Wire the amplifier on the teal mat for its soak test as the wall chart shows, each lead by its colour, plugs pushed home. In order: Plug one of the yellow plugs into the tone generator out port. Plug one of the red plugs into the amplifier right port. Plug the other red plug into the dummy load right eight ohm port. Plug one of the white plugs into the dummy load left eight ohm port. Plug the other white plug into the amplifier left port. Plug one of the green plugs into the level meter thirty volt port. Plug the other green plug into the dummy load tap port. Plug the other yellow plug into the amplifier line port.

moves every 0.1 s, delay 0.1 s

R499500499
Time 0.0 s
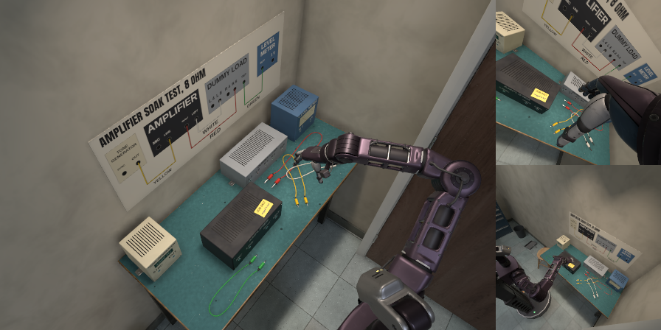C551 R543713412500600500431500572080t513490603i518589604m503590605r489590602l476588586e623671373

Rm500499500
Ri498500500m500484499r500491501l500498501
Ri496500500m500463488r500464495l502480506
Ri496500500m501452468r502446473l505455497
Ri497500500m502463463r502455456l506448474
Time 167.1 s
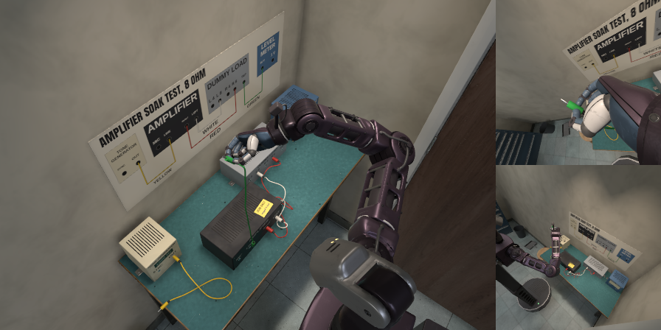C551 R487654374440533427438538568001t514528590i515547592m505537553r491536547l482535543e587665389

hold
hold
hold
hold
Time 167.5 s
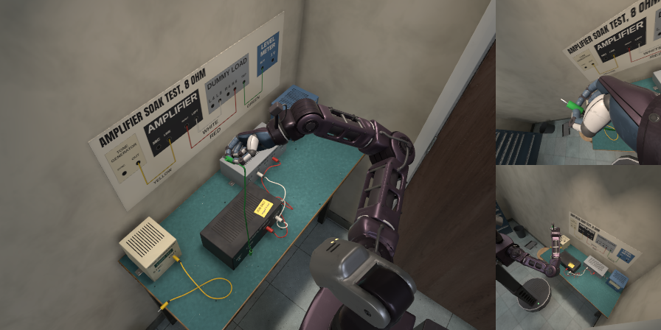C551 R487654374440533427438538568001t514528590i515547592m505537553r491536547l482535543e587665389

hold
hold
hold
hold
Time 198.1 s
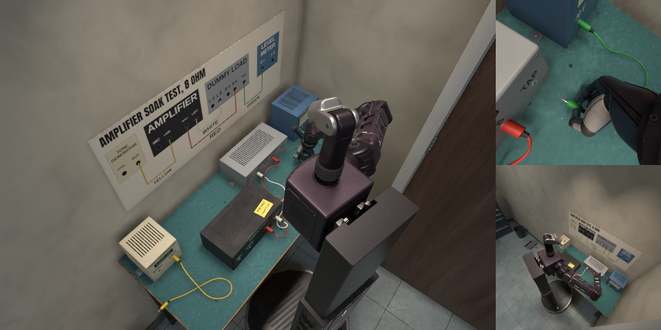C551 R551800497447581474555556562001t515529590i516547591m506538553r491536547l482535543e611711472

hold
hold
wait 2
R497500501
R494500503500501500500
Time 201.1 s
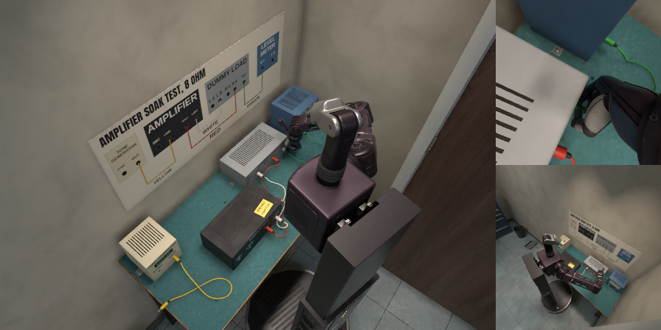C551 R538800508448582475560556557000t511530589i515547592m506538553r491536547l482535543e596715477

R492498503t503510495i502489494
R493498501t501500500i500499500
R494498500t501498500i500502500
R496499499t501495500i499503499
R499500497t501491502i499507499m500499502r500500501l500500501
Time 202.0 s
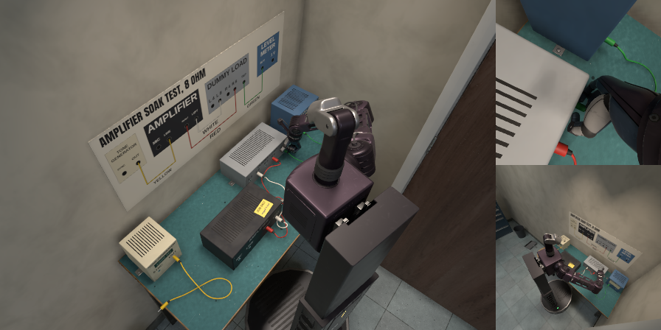C551 R538798507448581475560556558012t513522590i514558591m506538558r491534551l482533546e598714477

R510474497m500499504r500500502l501499503e517483499
R512463495e521477498
R512455494r500500502l500500501
R509452495r500500502l500500501
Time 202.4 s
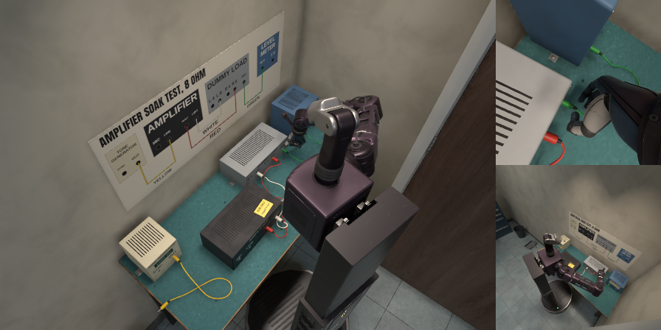C551 R542784506448582476560556558011t514523590i514556591m506537562r492534553l482532549e606706476

R505454497
R501463498r500500502
R499474499
R499487499
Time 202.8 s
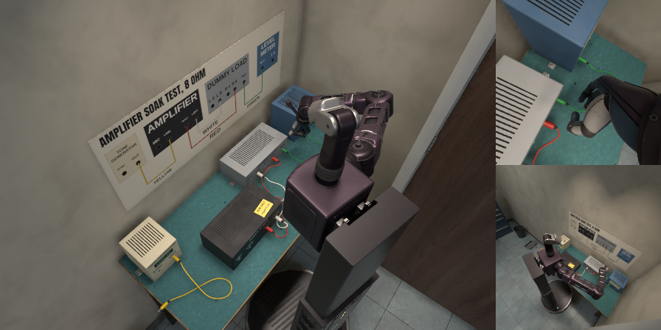C551 R544769505448582475560556558011t514523590i514556591m506537562r492534555l482532550e611700474

hold
R500499499
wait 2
B499502501
B495506502
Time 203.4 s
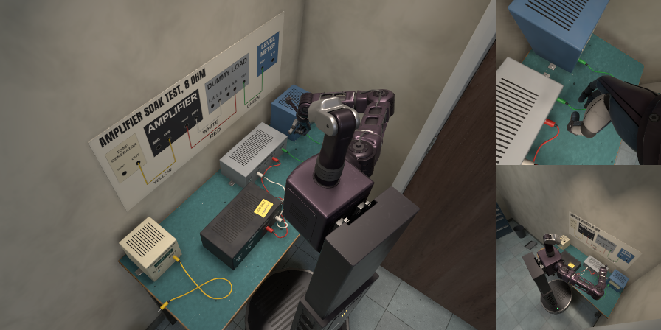C551 R544768505448581475560556558011t514523590i514556591m506537562r492534556l482532550e611700474

B489513505
B483520507
B477527510
B472533512
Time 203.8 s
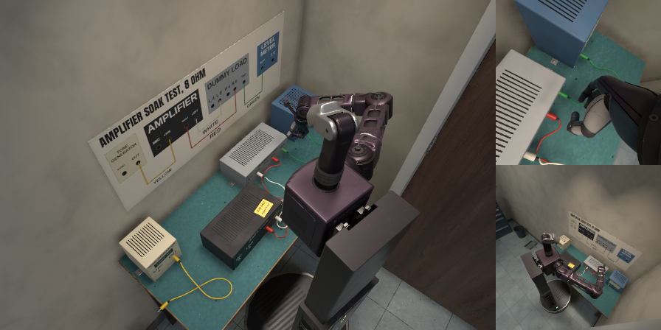C551 R541769500448581474559556558011t514523590i514556591m506537562r492534556l482532550e608700469

B467538514
B463543516
B460547518
B457551519
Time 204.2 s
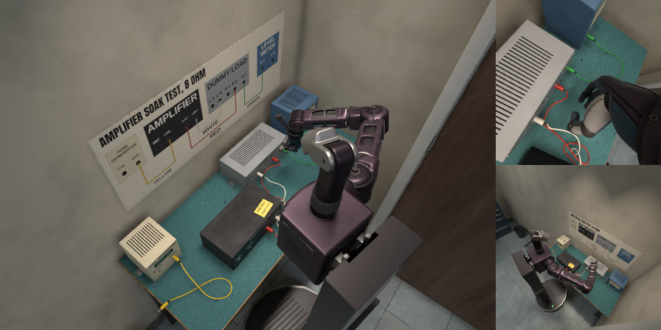C551 R531768479449582472557556561011t514523590i514556591m506537562r492534556l482532550e600700451

B455552519
B453554520
B453555521
B454554521
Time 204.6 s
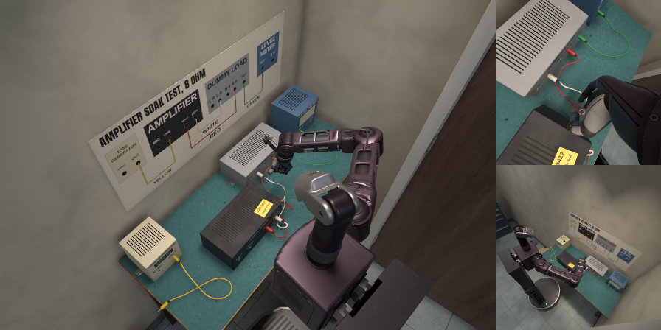C551 R519768449451582469553556564011t514523590i514556591m506537562r492534556l482532550e589700425

B455553520
B457551519
B459548518
B462544516
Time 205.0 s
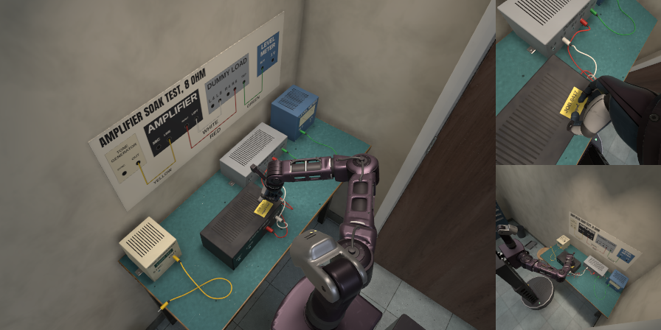C551 R507768414453582466549556567011t514523590i514556591m506537562r492534556l482532550e578700392

B466540515
B470535513
B475529511
B481523508
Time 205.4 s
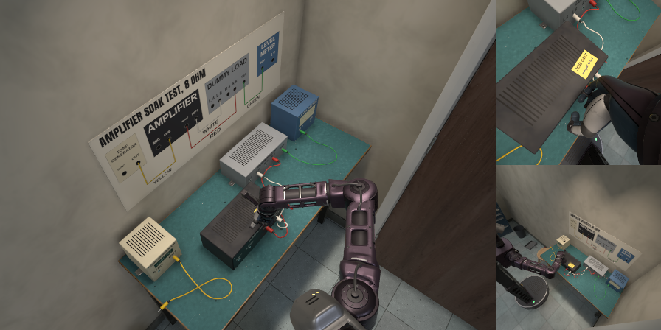C551 R500768391454582465546556569011t514523590i514556591m506537562r492534556l482532550e573700374

B487516506
B493509503
hold
hold
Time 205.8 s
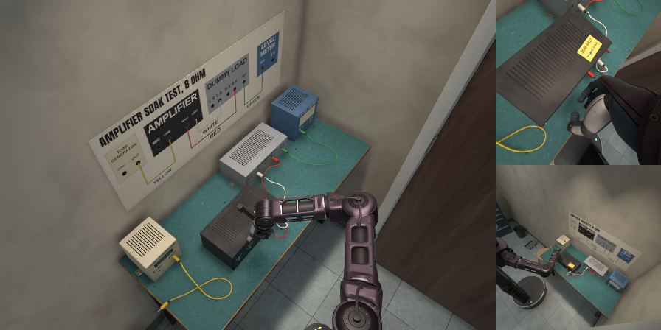C551 R498768383455582464545556570011t514523590i514556591m506537562r492534556l482532550e571700368

hold
hold
hold
hold
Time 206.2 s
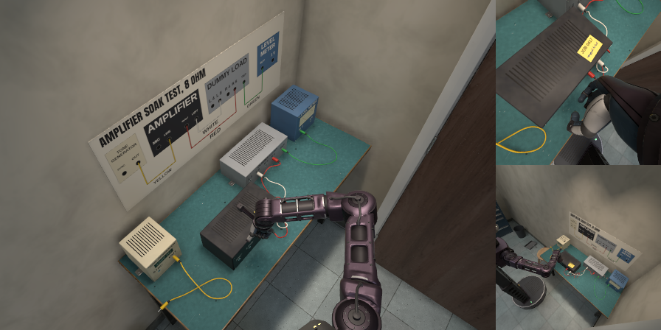C551 R498768383455581464545556570011t514523590i514556591m506537562r492534556l482532550e571700368

hold
hold
R493498495501498499500
R486496490503494499500
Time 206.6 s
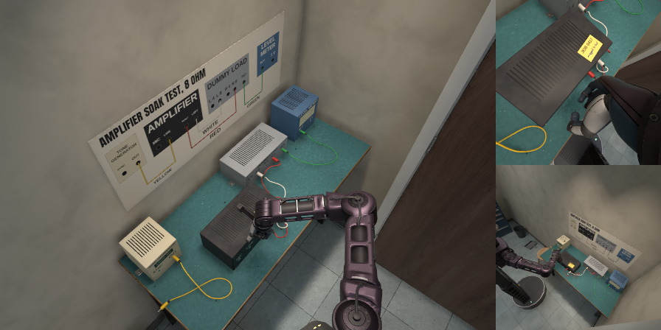C551 R498768383455582464545556570011t514523590i514556591m506537562r492534556l482532550e570700369

R474495484505489498500
R465495480507485497500
R457498476509481497500
R455501475510479498500e457496504
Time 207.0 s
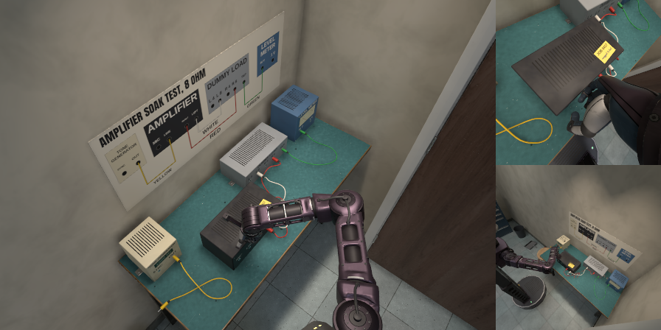C551 R485767376465586463531547582011t514523590i514556591m506537562r492534556l482532550e559701370

R455506474510478499500e453497501
R455510475511478500500e455501498
R455514474511478501500
R456516475511478502500
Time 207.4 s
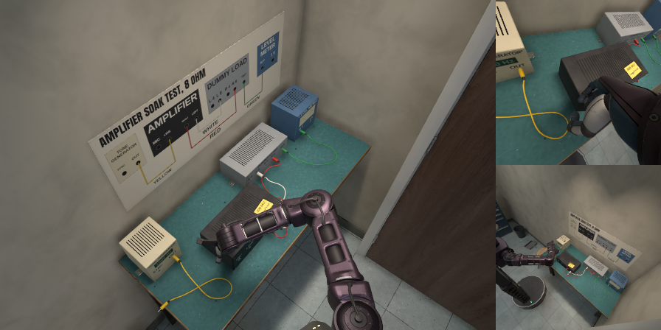C551 R467771366477592468504534594011t514523590i514556591m506537562r492534556l482532550e540702370

R455516474510477502500
R456517474510478503500
R457518474510478504500
R457521474510478505500
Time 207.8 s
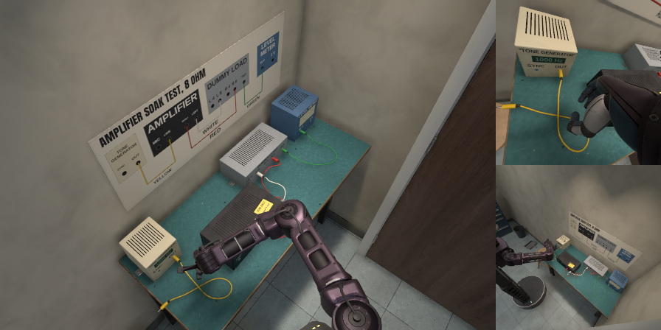C551 R449778356483595474473520594011t514523590i514556591m506537562r492534556l482532550e524708364

R458524475509478506500
R459528475509479506500
R462531477508481506500
R467530480506483506500e476521476
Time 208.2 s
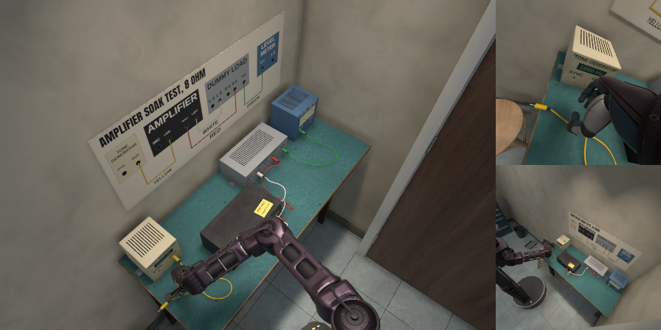C551 R433789347483597481446507584011t514523590i514556591m506537562r492534556l482532550e512717355

R477524486504488505500e484516481
R485516491503492504500e489512486
R493509495
R498503498
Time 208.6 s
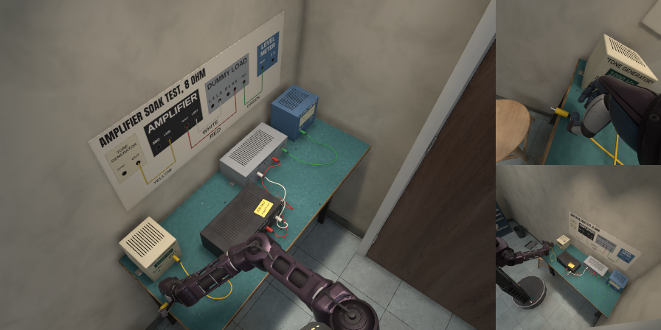C551 R425797343481597483435500576011t514523590i514556591m506537562r492534556l482532550e506721349

hold
hold
hold
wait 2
R499503498500499500500
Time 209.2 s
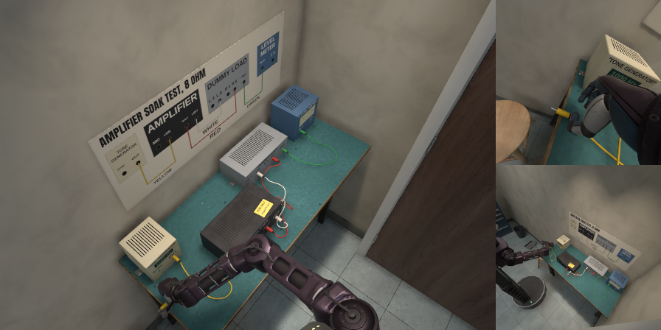C551 R425797343480597483435500576011t514523590i514556591m506537562r492534556l482532550e506722349

R498507497501497500500
R496513496501495500500
R495518496500494500500
R496520496500495500500
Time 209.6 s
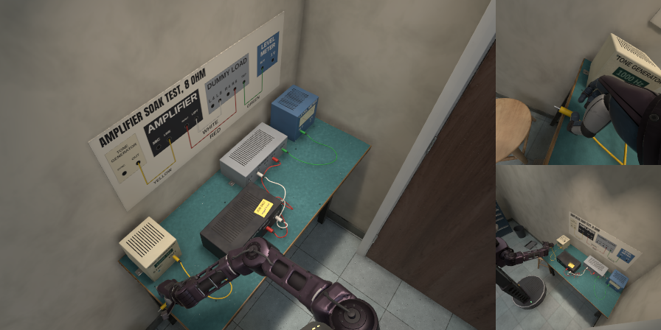C551 R424801342481597482431500573011t514523590i514556591m506537562r492534556l482532550e506724347

R497520496500496500500
R498516498
R500511499
R501505499
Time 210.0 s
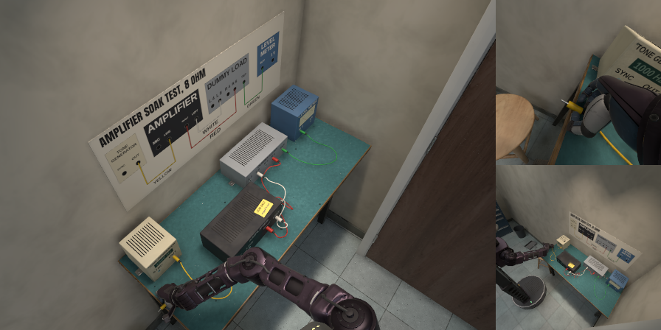C551 R423809341482597481428500569011t514523590i514556591m506537562r492534556l482532550e504729342

hold
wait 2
Rt500505500i500495500
hold
hold
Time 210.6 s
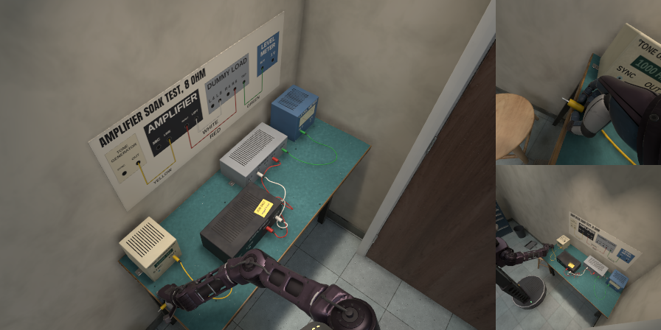C551 R423809341482597481428500570008t514525590i515554591m506537562r492534556l482532550e504729342

Ri501495500
Ri501495500
Rt500496500
Rt501500499i500498499
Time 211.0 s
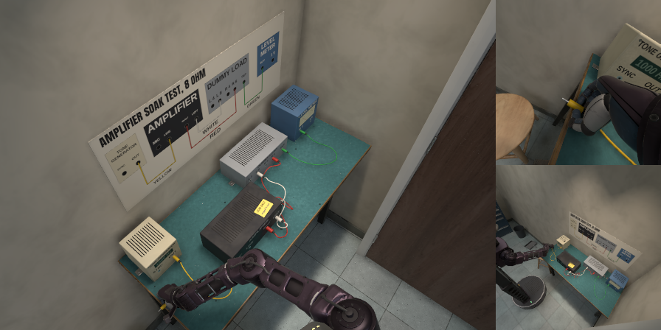C551 R423809341482597481428500570003t514528590i515550592m506537562r492534556l482532550e504729342

Rt501508496i501493495m500500498r500500498l500501499
Rt502515492i502488491m500500497l501500498
Rt502515492i503487491r500500497
Rt502516492i503485491m500500497l501500498
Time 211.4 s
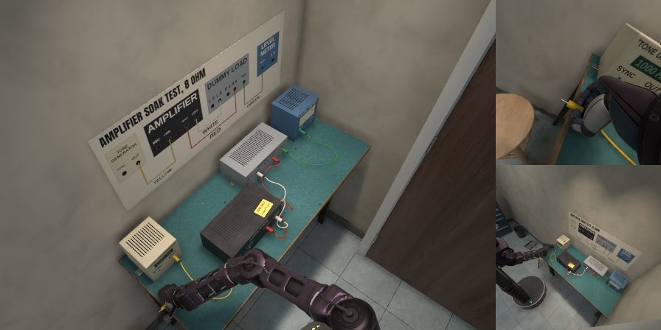C551 R423809341482597481428500570001t515528589i516547590m506537561r492534554l482533549e504729342

Rm500500497r500500498l501500498
Rr500500498
Rm500500497r500500498l500500498
hold
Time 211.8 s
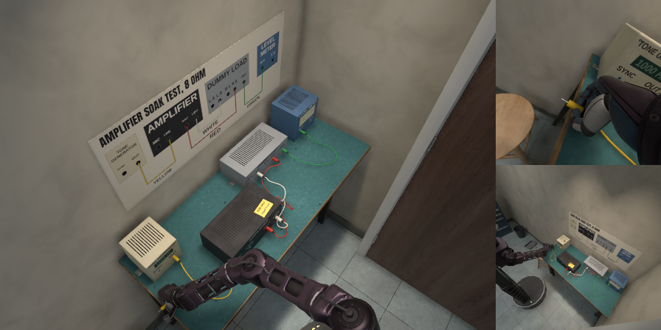C551 R423809341482597481428500570001t515529590i516547591m506537556r492534551l483533546e504729342

R500498499i504485489m500500498r500500498l500500498
R500491499m500500498r500500498
R501482499e501487511
R507472499e507479521
R516464498m500501499r500501499l500501499
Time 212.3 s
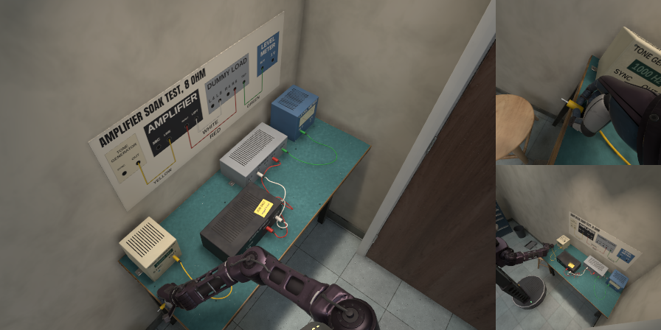C551 R423806341482597481428500570001t515529590i515547591m506537554r492533549l482533544e504727344

R530463497
R541465497
R549468497e539479531
R551469498499502499500r499501499l500501499e539478527
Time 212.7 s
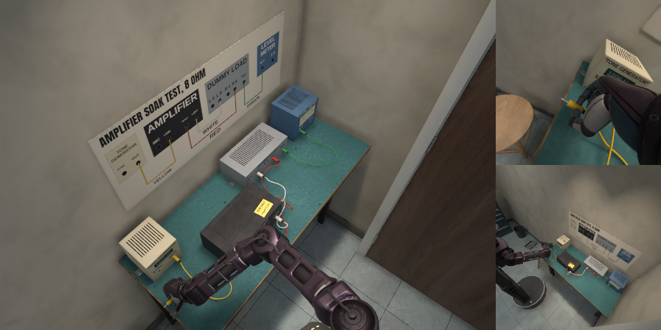C551 R434792341482597482428500570001t515529590i515547591m506538553r492534548l482534543e514718356

R548467502498507497500
R544465507496512496500
R538465512495517495500
R536468515493521494500r500501499
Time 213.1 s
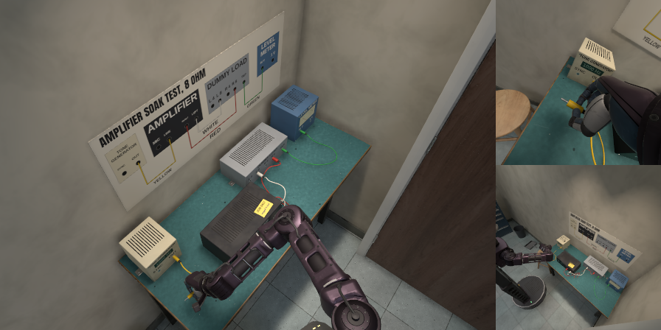C551 R453779342482596481435503576001t515529590i515547591m506538553r491535547l482535543e529710366

R535474517492523494500e527482509
R535482518492524494500e526485507
R534492519491524495500e526489505
R535498519491525496500e526489504
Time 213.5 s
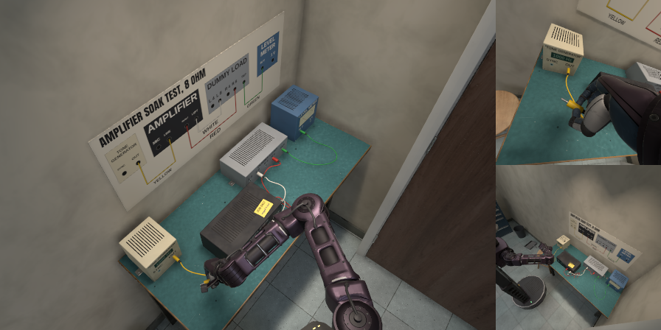C551 R467769349482596477461515591001t515529590i515547591m506538553r491536547l482535542e540703370

R536503519491525497500e528491503
R535503519491524498500e529494501
R535504518491524498500
R535504518490524499500
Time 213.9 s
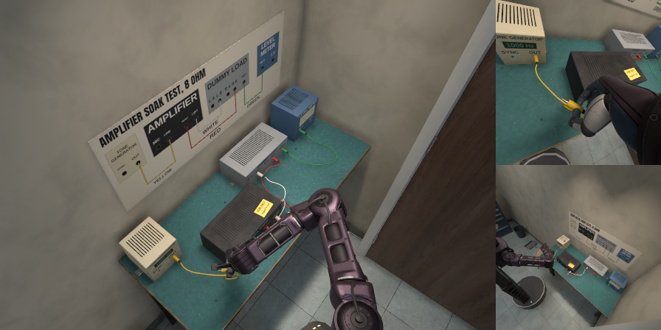C551 R481769357477593471494528596001t515529590i515547591m506538553r491536547l482535542e552700371

R535506518491524500500
R536510518491524501500
R535517518491524502500
R535525518491524503500
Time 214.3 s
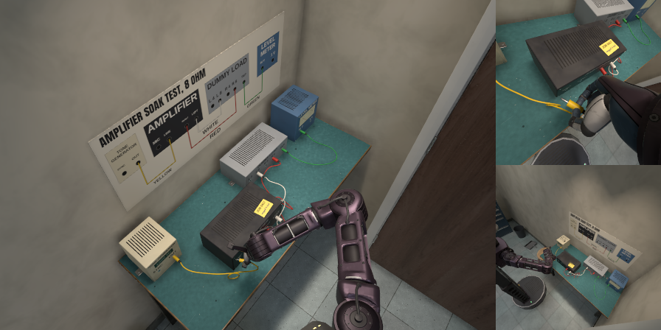C551 R495771364466589469525541588001t515529590i515547591m506538553r491536547l482535542e566700369

R533533517492523503500
R531540516493521503500
R523544514495516503500
R515544511497512502500
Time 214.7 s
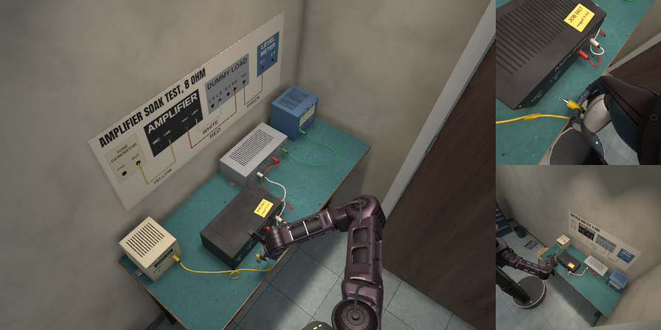C551 R509786373451583472551553568001t515529590i515547591m506538553r491536547l482535542e576704366

R505535508498507501500
R499524505
R498512502
hold
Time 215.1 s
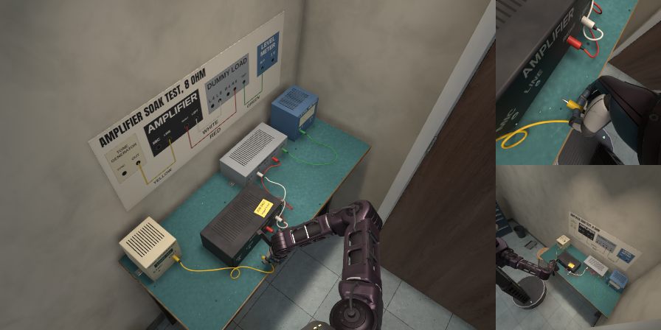C551 R511799376448581474555556562001t515529590i515547591m506538553r491536547l482535542e573709366

hold
hold
hold
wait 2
R497499501
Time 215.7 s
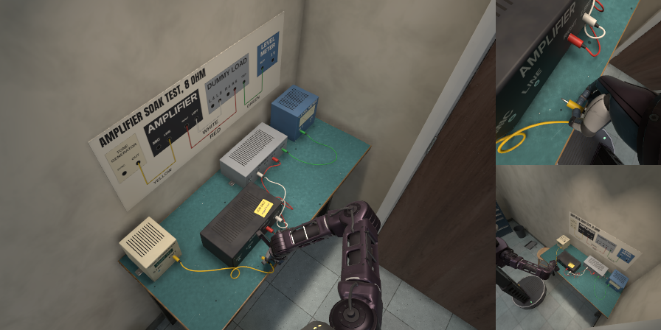C551 R511800376448581474555555562001t515529590i515547591m506538553r491536547l482535542e573709366

R494499503500501501500
R490499507
R488499509501502500500
R486499511501502500500e487500503
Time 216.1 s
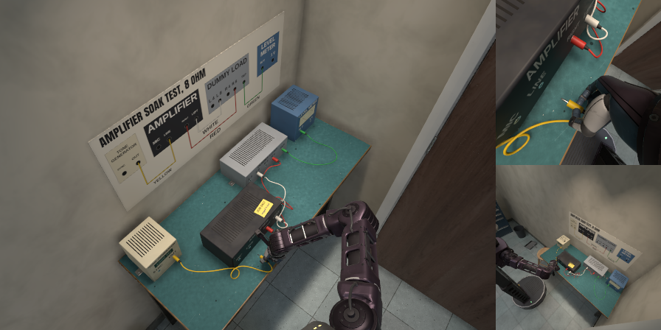C551 R509800378447581474555556562001t515529590i515547591m506538553r491536547l482535542e572709367

R486499511e487500503
R489499509500501501500e491500502
R492499505
R495499503
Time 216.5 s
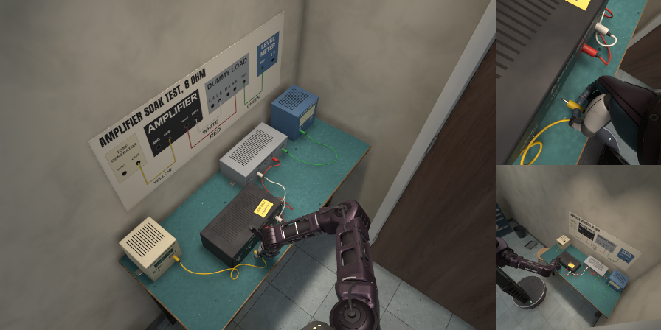C551 R504799382446581476556556561001t515529590i515547591m506538553r491536547l482535542e567710368

R495499503
R494499504
R494499503
R496499502
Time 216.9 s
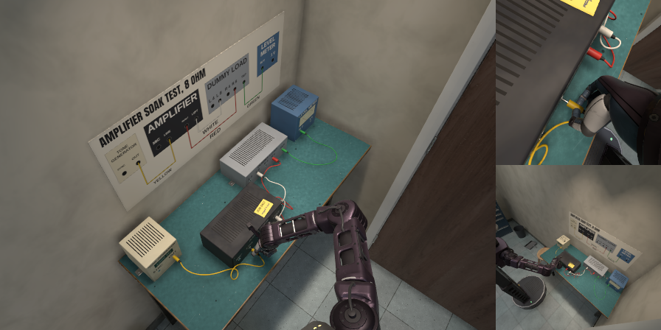C551 R502799384446580476556556561001t515529590i515547591m506538553r491536547l482535542e565710368

hold
Rt501515492i504484488
hold
hold
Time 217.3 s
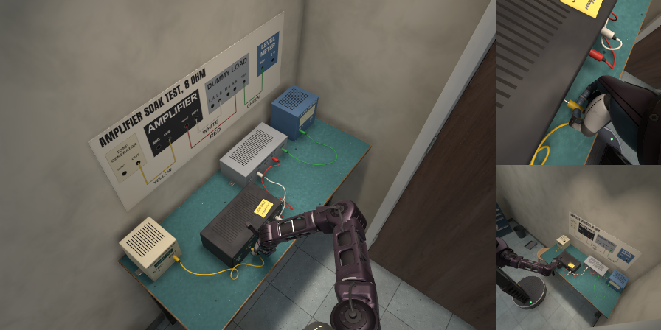C551 R502799384446580476556556560001t514529590i515547591m506538553r491536547l482535542e564710368

R495499502t502518490i504482486
R492499504t502518489i504481485
R489498505
R489498505
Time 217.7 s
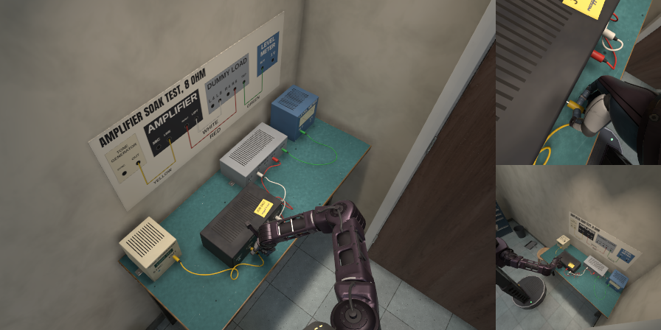C551 R501799385446581476557556560001t513529590i516547591m506538553r491536547l482535542e563711368

R487498506i504481485
R486498507
R487498506
R490498504t506518489i504481486
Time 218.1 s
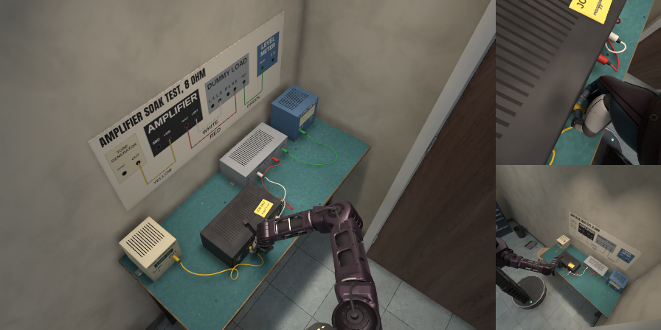C551 R499799387446581476557556560000t511530589i516548592m506538553r491536547l482535542e561711368

hold
hold
R492499502t503510495i502489493
R493499501t500500499i500499500
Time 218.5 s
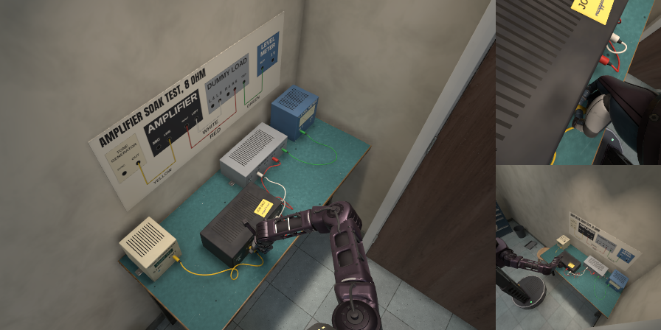C551 R499799387446581476557556560000t510530589i515548592m506538553r491536547l482535542e561711368

R494499500t500498500i499502500
R496499498t500495501i498504500
R499499496t501490502i499509499m500499502r500500501l500500501
R502498495t503491502i499509499m500500505r500497503l500499502
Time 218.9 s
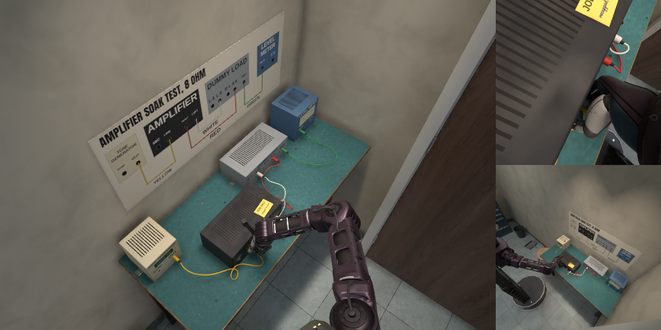C551 R498799387446580476556556561007t510526590i515553592m506537553r491536547l482535543e561711368

R505494496t504495501i499508499m500500505r500498505l500498505
R506489497t503499500i499502500m500500505r500499503l500499503
R509480497i500499500m500500504r500500502l500500502
R512472495m499499504r500501503l501500501
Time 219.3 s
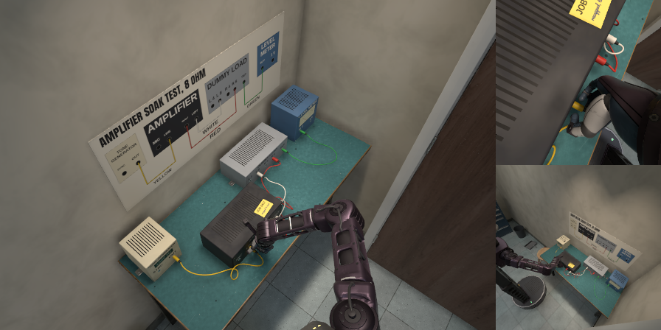C551 R500795386446580476556556561015t514521590i514560592m506537559r491534551l481533546e565709368

R516464492i500498500
R519460489r500501503l500500501
R520458486m500500501r500500502l500500501
R520457484l500500501
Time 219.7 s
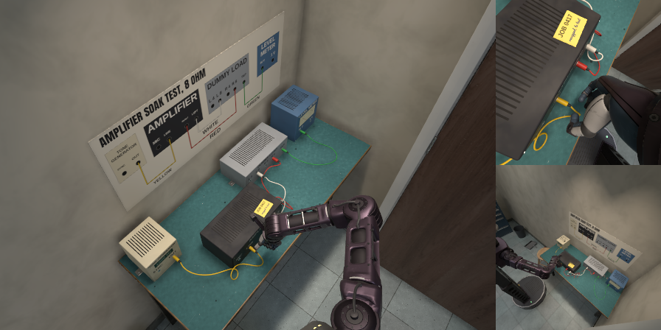C551 R508780382446580476556556561013t514521590i514558592m505536562r492535554l482533548e577702366

R518462484l500500501
R514468486l500500501
R510477490l500500501
R506484493
